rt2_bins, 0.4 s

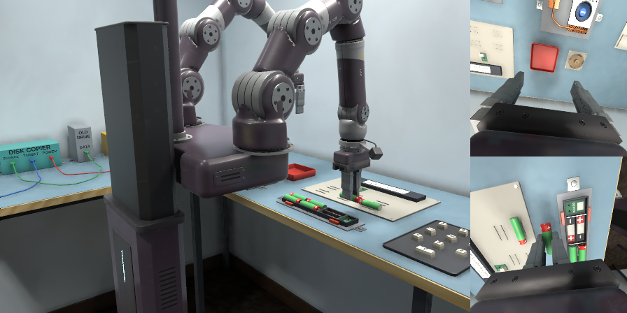R 385 -153 52, 1 0 -100, -100 -2 -1, 17. L 503 235 236, 0 0 -100, 0 100 0, 94. Base. Camera -461 -868 431, 54 81 -24, 83 -56 -3

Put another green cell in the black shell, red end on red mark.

0 78 132 121 128 128 128 221 128 128 128 128 128 128 0 128 128 128
